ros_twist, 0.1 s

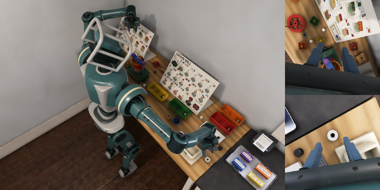R 318 -626 74, -9 -33 -94, -97 26 0, 51. L 484 358 362, 19 24 -95, 78 -62 0, 43. Base. Camera -333 -783 1371, 38 47 -79, 78 -63 0

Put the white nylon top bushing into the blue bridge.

right_twist: {linear: {x: -0.005, y: -0.008, z: -0.013}, angular: {x: 0.00, y: 0.00, z: 0.00}}
right_gripper: {position: 0.051}
left_twist: {linear: {x: 0.000, y: 0.000, z: 0.000}, angular: {x: 0.00, y: 0.00, z: 0.00}}
left_gripper: {position: 0.043}
cmd_vel: {linear: {x: 0.000, y: 0.000}, angular: {z: 0.00}}
